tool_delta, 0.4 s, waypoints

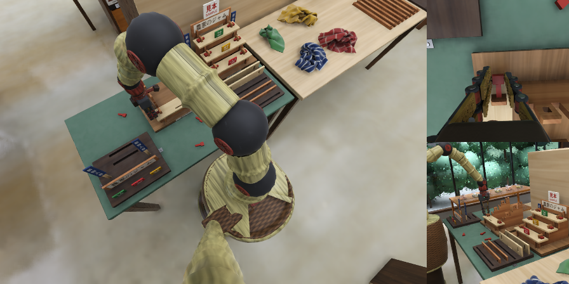R -328 834 483, -1 100 1, -57 -2 82, 25. Base. Camera 911, 0 93 36, 100 0 0

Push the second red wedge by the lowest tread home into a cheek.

R520498498501500499507 B500500500
